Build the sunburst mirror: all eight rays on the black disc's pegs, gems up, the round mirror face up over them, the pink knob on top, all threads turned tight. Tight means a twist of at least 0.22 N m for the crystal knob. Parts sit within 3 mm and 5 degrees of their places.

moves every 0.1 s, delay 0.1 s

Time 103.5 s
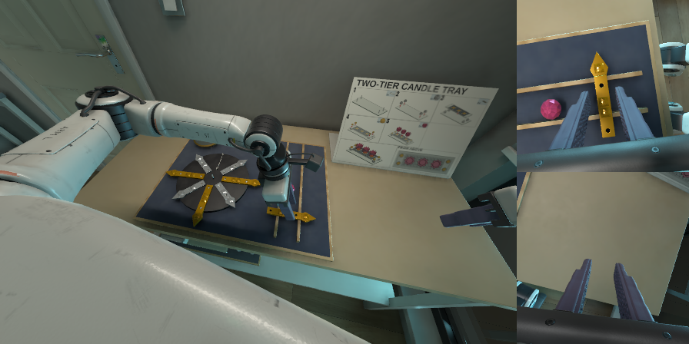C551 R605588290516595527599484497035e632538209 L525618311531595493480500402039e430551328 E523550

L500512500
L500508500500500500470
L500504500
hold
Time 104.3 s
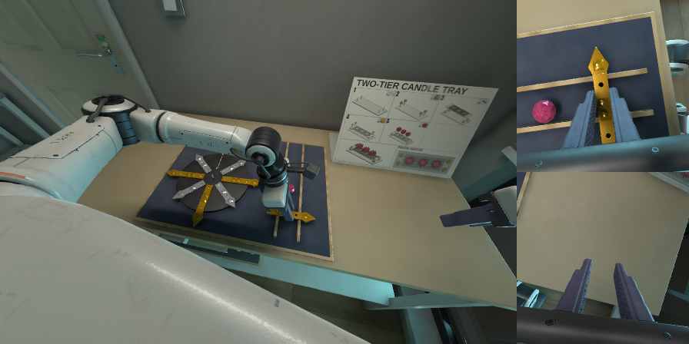C551 R605588290516595527599484497035e632538209 L525623311531595493480500402021e430554327 E523550

L498490502500498500500
L494482506500495500500
L483481517500487500500
L473483528500479500500
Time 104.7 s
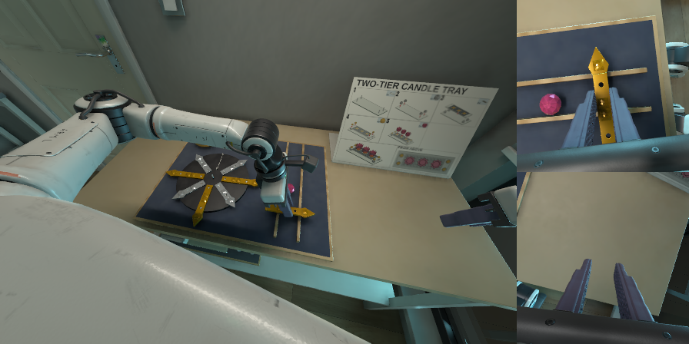C551 R605588290516595527599484497035e632538209 L524619312532595495484500401021e428552328 E523550

L467488533500475500500
L466493534500474500500
L467495534500474500500e472490489
L466497534500474501500
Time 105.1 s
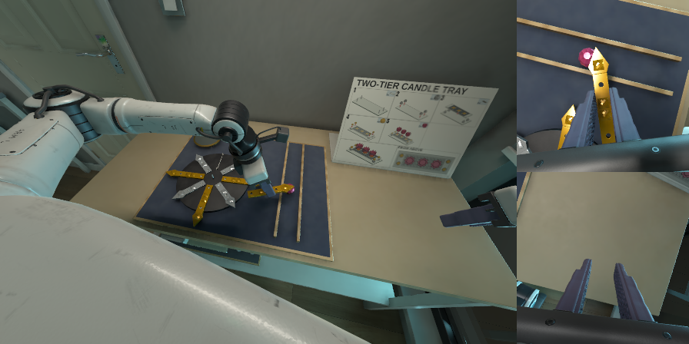C551 R605588290516595527599484497035e632538209 L510613326532594506520500402021e413548323 E523550

L466497535500474501500
L466498535500474500500
L466500534501474500500
L466500534501473501500
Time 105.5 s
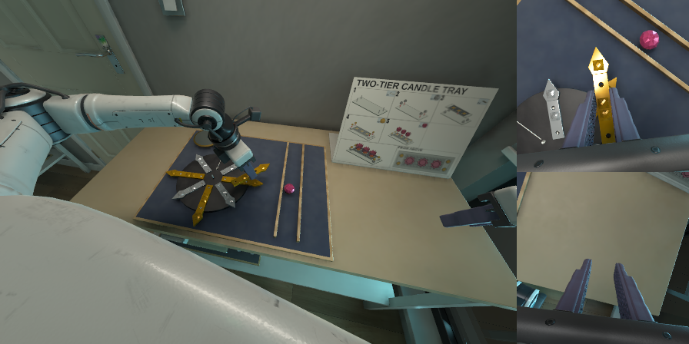C551 R605588290516595527599484497035e632538209 L493612343526595519561499421021e403545318 E523550

L467500534500473501500
L467500534500474500500
L466502534500474500500
L467503533500475500500
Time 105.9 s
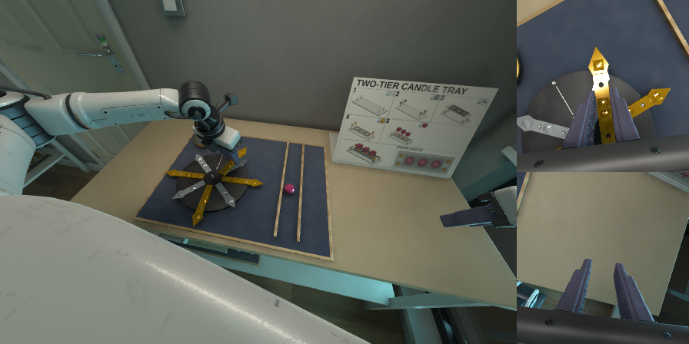C551 R605588290516595527599484497035e632538209 L478612359516595528588499452021e397545314 E523550

L472504529501478501500
L477506523501482501500e501498501
L485508515501488500500
L491509509500494500500
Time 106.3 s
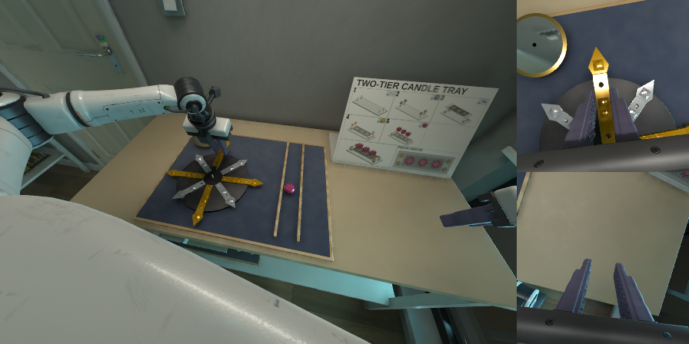C551 R605588290516595527599484497035e632538209 L467614369507595531598500479021e396545314 E523550

L496506504500498500500
hold
hold
L500505499500499500500
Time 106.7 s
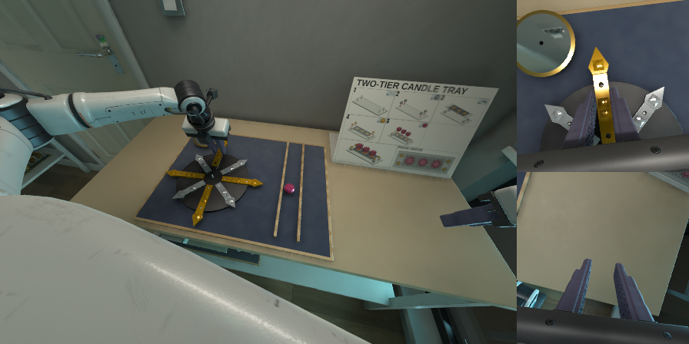C551 R605588290516595527599484497035e632538209 L465617372505595532599500485021e396545314 E523550

L499511499
L499512500
L499510500
L500508499
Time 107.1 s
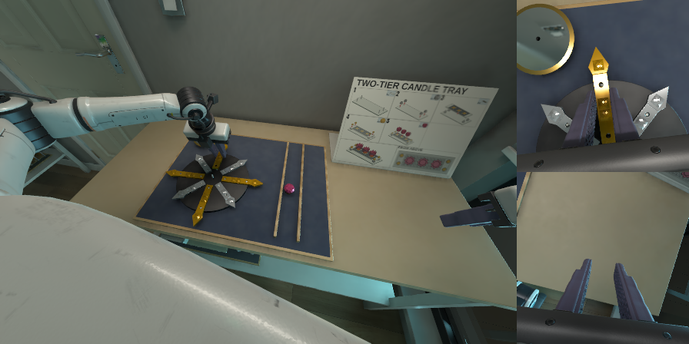C551 R605588290516595527599484497035e632538209 L464621372505595532599500486021e396546314 E523550

L500507500
L500504500
L501503500
hold
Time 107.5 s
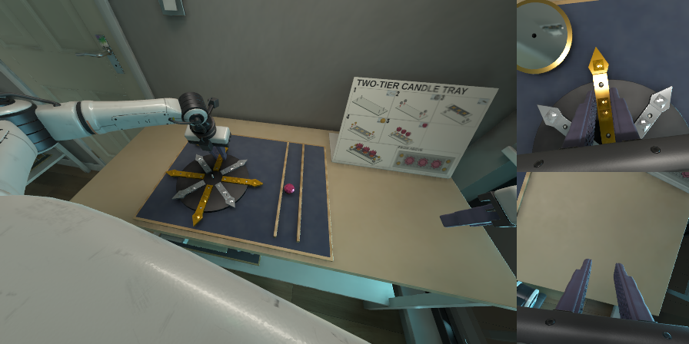C551 R605588290516595527599484497035e632538209 L464623372505595532599500486021e397547314 E523550

hold
L500500500
hold
L500500500500500500514
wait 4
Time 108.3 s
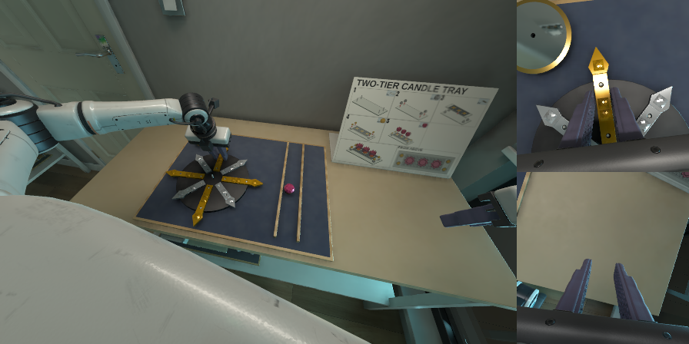C551 R605588290516595527599484497035e632538209 L464624372505595532599500486035e397548314 E523550

hold
L500498500
L499489502
L496479506501499500522
L487475521501497500500
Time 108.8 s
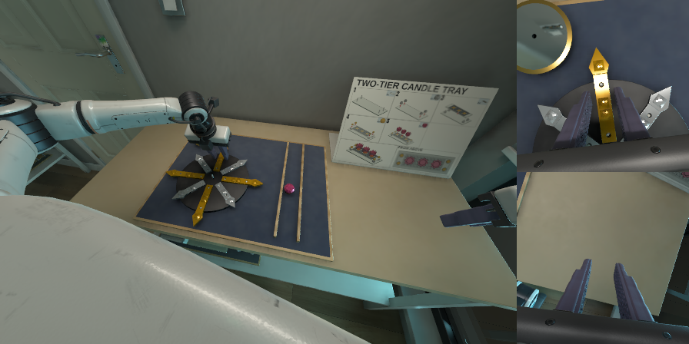C551 R605588290516595527599484497035e632538209 L464622372505595532599500486035e396547314 E523550

L477478536502496500540
L472486545503495500540
L471494548503495500540
L474499544502495500540
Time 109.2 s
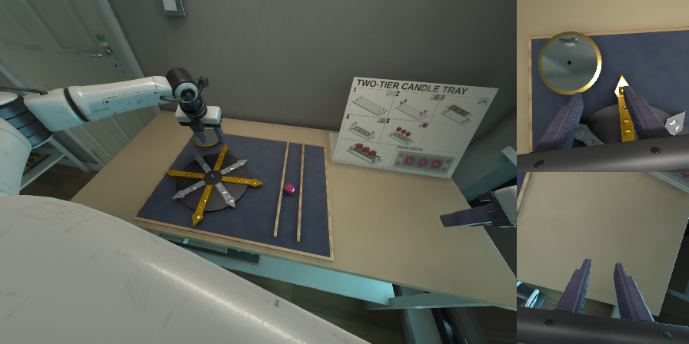C551 R605588290516595527599484497035e632538209 L455613386503594535600500491072e396545314 E523550

L478503536502496500537
L485507524502497500500
L492509513
L497506505
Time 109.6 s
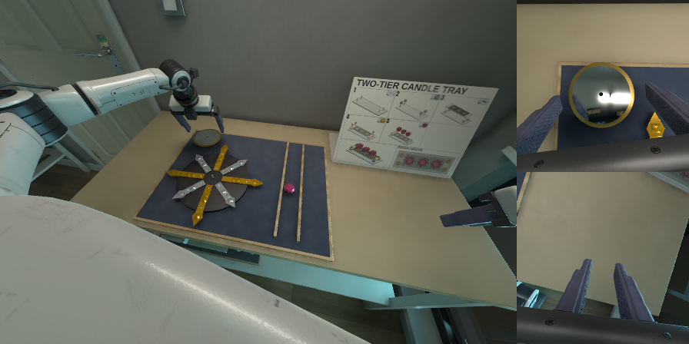C551 R605588290516595527599484497035e632538209 L446614402501593537600500498128e400546317 E523550

hold
hold
L500507500e501498501
L500514500
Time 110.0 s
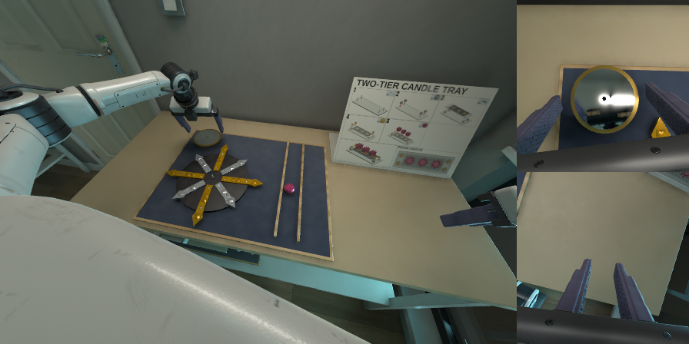C551 R605588290516595527599484497035e632538209 L445615403501593538600500498128e401546317 E523550

L501516500
L501516499
L501511500
L500508500
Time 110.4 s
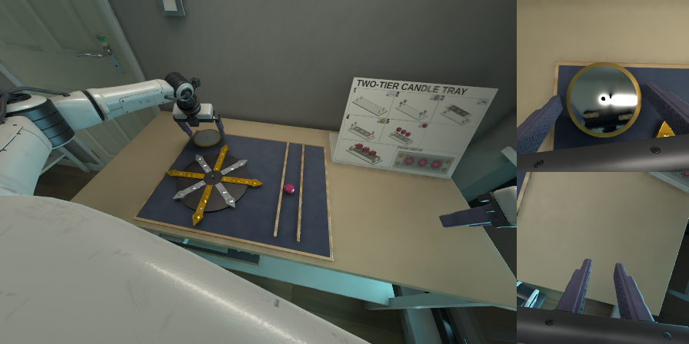C551 R605588290516595527599484497035e632538209 L445622403501593538600500498128e401548317 E523550

hold
hold
L500500500500500500480
hold
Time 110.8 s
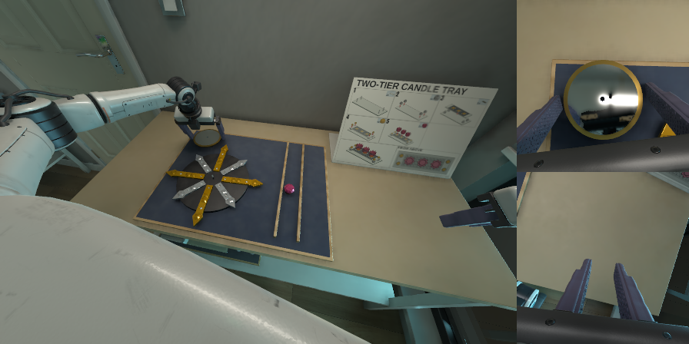C551 R605588290516595527599484497035e632538209 L445624403501593538600500498128e402548317 E523550

hold
hold
hold
hold
L500497500
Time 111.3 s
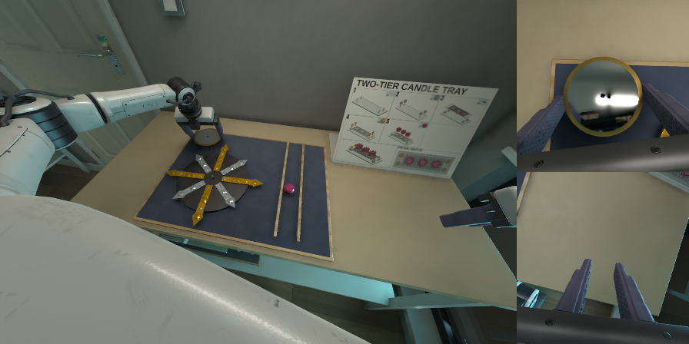C551 R605588290516595527599484497035e632538209 L445624403501593537600500498117e402548317 E523550

L500489498
L502480493500499500500
L506477478500497500500
L510479462500495500500
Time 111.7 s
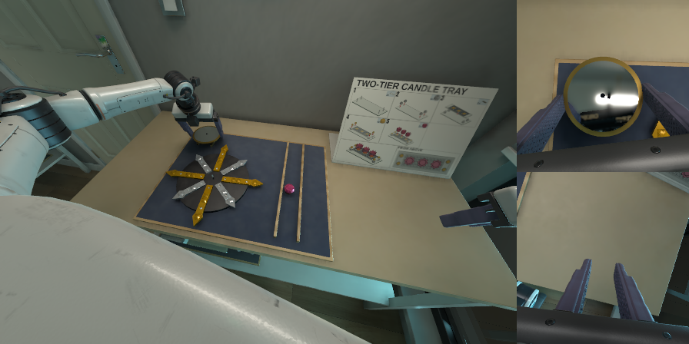C551 R605588290516595527599484497035e632538209 L446618400500593538600500499117e400547316 E523550

L513485453500494500500
L514491449499493500500
L514496447499493500500
L515498446499493500500
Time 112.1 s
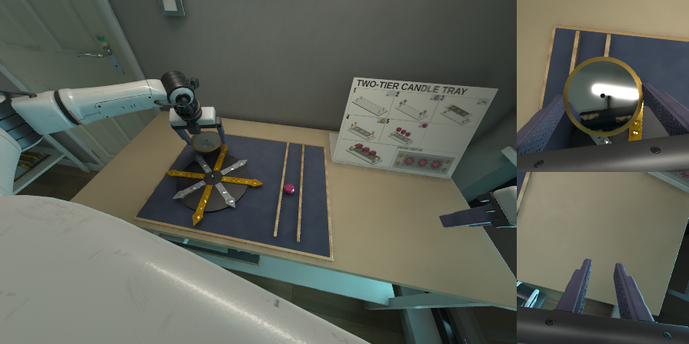C551 R605588290516595527599484497035e632538209 L451613382497592538600500508117e393544311 E523550

L514500446499493500500
L514501449499493500500
L512503455499494500500e504500503
L510505463499495500500
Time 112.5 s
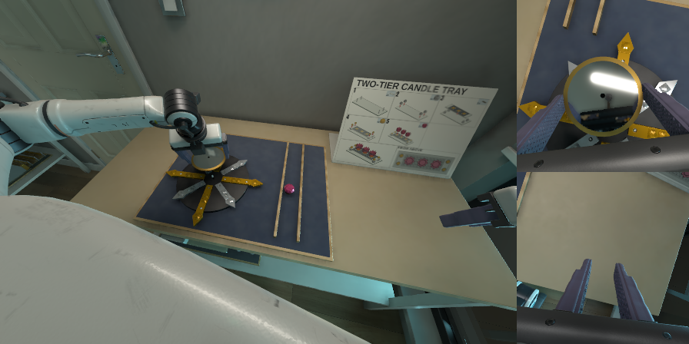C551 R605588290516595527599484497035e632538209 L457612359493592538598500518117e391545309 E523550

L507508475499497500500
L504509486
L502506494499499500500
L501502498
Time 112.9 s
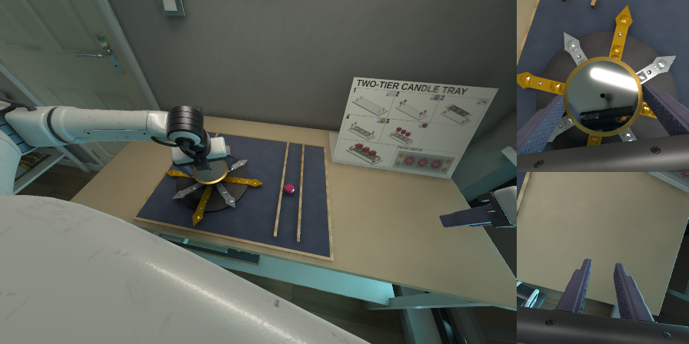C551 R605588290516595527599484497035e632538209 L460615347491593537597500523117e392546311 E523550

hold
hold
L501505498
L501511496501500500500
L501512497
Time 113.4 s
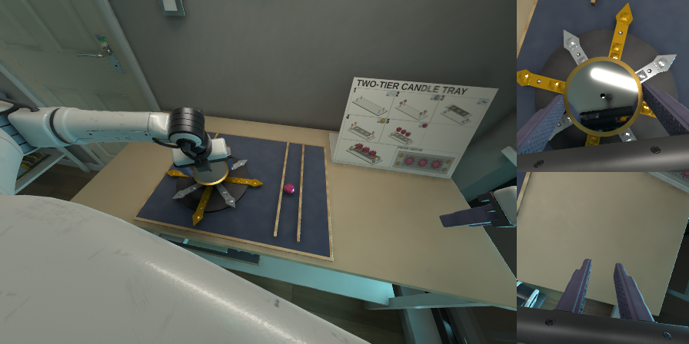C551 R605588290516595527599484497035e632538209 L461617347491593536597500524117e393546311 E523550

L500511499
L500509500
L500507500
L500504500
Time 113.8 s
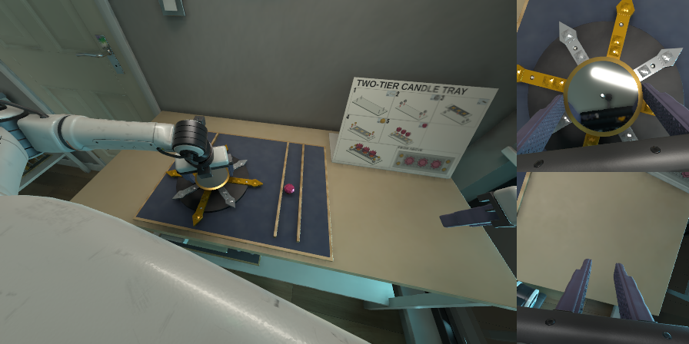C551 R605588290516595527599484497035e632538209 L461622346491592537597500524117e393548311 E523550

L500503499
hold
L500503499
hold
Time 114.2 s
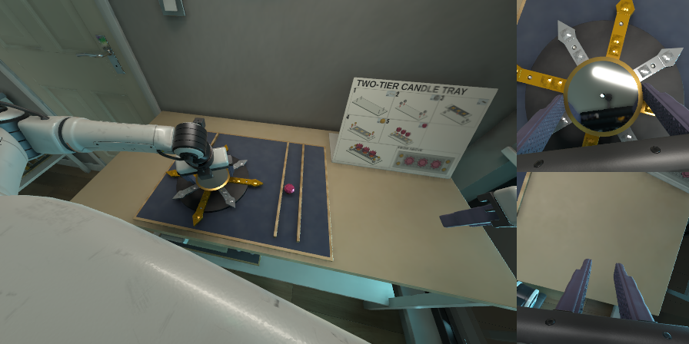C551 R605588290516595527599484497035e632538209 L461622346492592538597499524117e393549311 E523550

hold
L500500500500500500500
hold
hold
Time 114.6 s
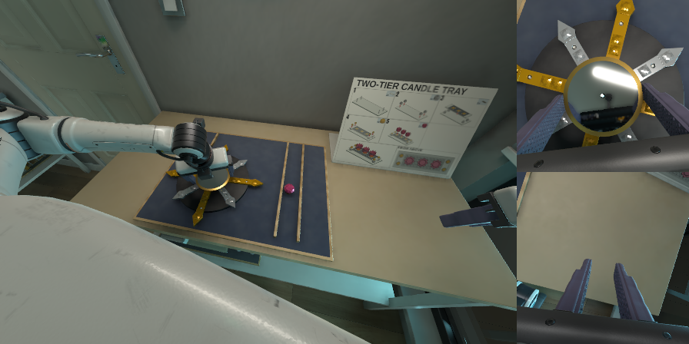C551 R605588290516595527599484497035e632538209 L461622346492592538597499524117e393548310 E523550

hold
L500500501500500500511
hold
hold
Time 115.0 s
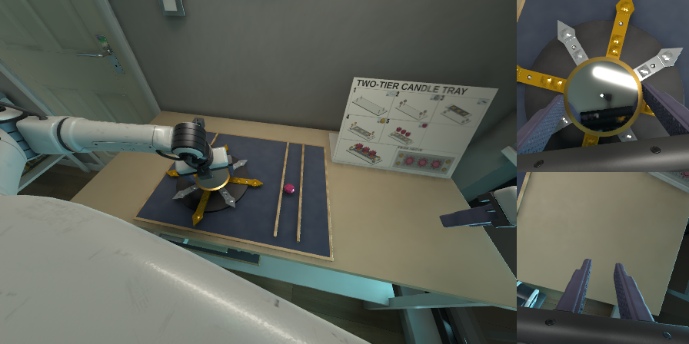C551 R605588290516595527599484497035e632538209 L461622346492592538597498524117e393548310 E523550

L500500500
hold
hold
L501497499
L505488499499499499500
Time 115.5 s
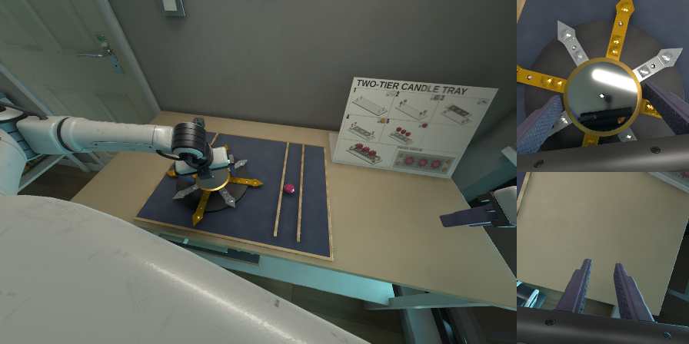C551 R605588290516595527599484497035e632538209 L461622346492592538597498524128e393548310 E523550

L516481497498495495493
L536481493497489488500
L552484491496484484473
L559489490493481484500
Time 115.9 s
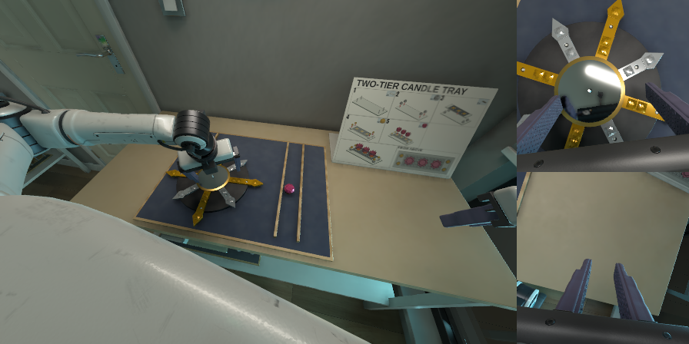C551 R605588290516595527599484497035e632538209 L469616344498594535594490532128e396548313 E523550

L561495490491480486460e544507524
L561498490489479490500
L560498490488479493481
L558500490487479497500
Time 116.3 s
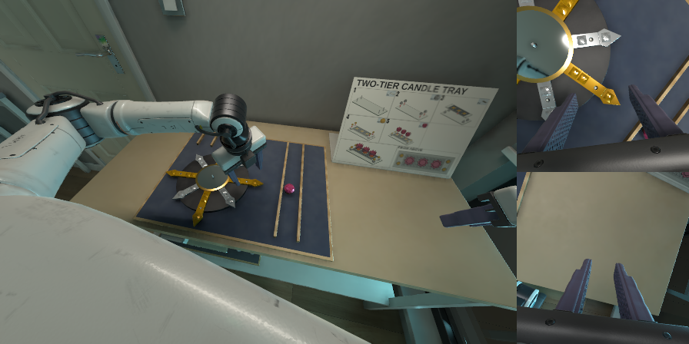C551 R605588290516595527599484497035e632538209 L496612340508597523576479561078e416551324 E523550

L555503490487480500497
L549505491488482503500
L538507493491486504500
L523509496495492502500
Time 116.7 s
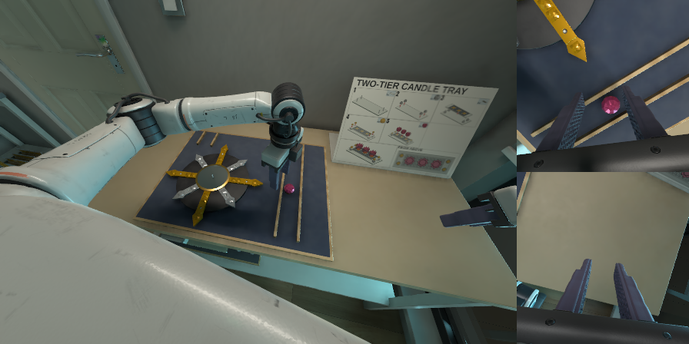C551 R605588290516595527599484497035e632538209 L518613336504600508556491583058e444555328 E523550

L511509499498496501500
L503506501
hold
hold
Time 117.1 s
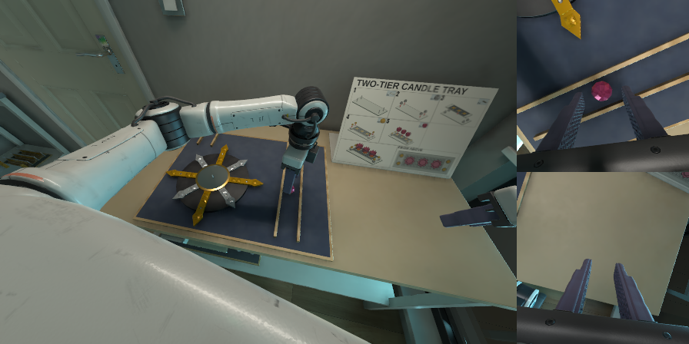C551 R605588290516595527599484497035e632538209 L527617335500600500546500589058e453556328 E523550

L500500500
L500503499
L500509498
L500514498
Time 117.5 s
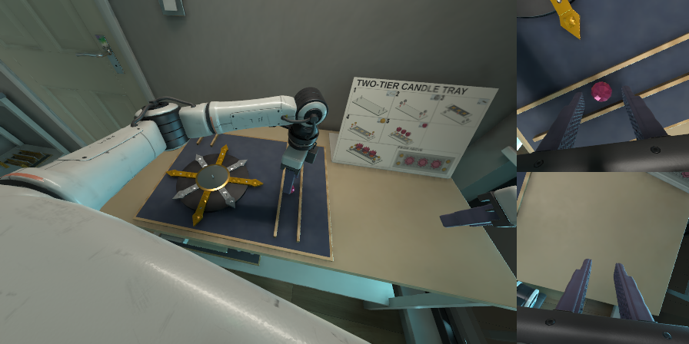C551 R605588290516595527599484497035e632538209 L527617335500600500546500589058e453557328 E523550

L500516498499500500500
L500514499
L501511500
L500507500
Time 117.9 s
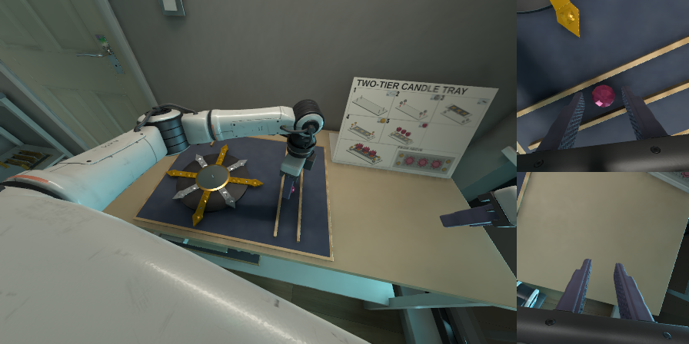C551 R605588290516595527599484497035e632538209 L527624334500600500546501589058e452560327 E523550

L500503500
hold
hold
L500500500500500500463
hold
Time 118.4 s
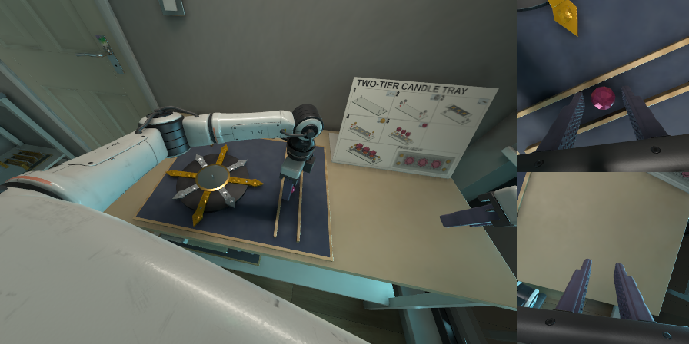C551 R605588290516595527599484497035e632538209 L527626334500600500546500589058e453560326 E523550

hold
hold
hold
hold
L499496501
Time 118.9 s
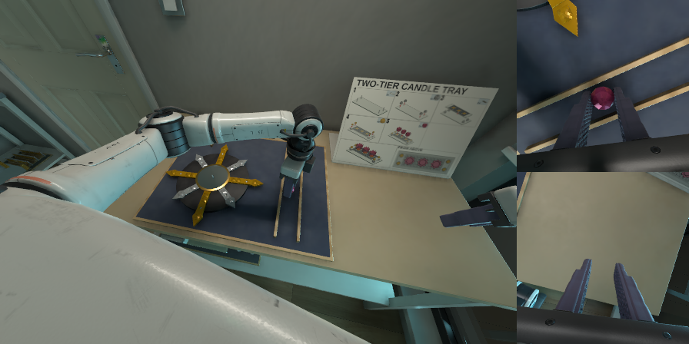C551 R605588290516595527599484497035e632538209 L527626334500600500546500589033e453560326 E523550

L498487501
L491479502
L475476504
L461479507
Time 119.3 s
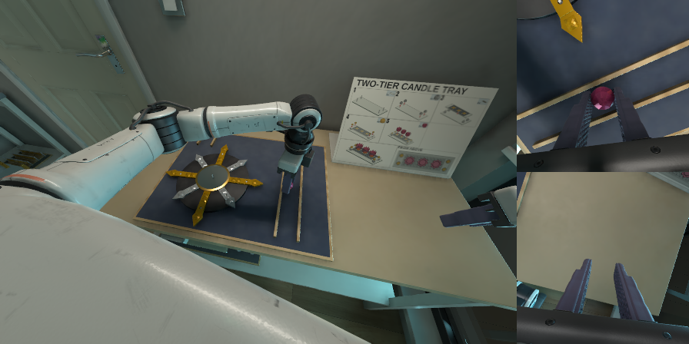C551 R605588290516595527599484497035e632538209 L524619335500600500546500589033e451558327 E523550

L452485509
L449490509
L448494509500499501500e451493493
L448496509e452491490
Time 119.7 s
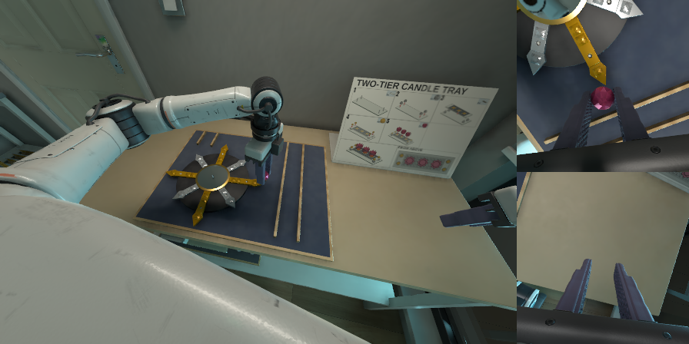C551 R605588290516595527599484497035e632538209 L505613338501600500546500589033e431555327 E523550

L448498509
L448499509
L449500509
L452501509
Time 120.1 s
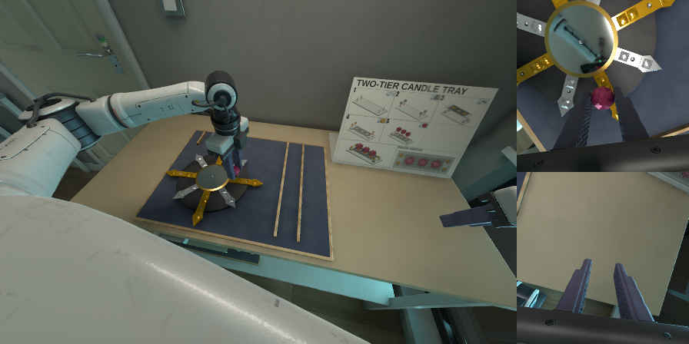C551 R605588290516595527599484497035e632538209 L479612342500600500545500589033e410552321 E523550

L459502507
L468503505
L479505504
L489505503500499500500
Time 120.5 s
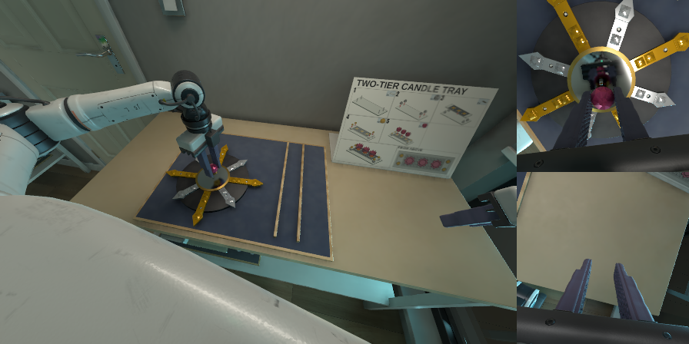C551 R605588290516595527599484497035e632538209 L462613345500600500545500589033e396549313 E523550

L496503501
L499501500
hold
hold
L501504501
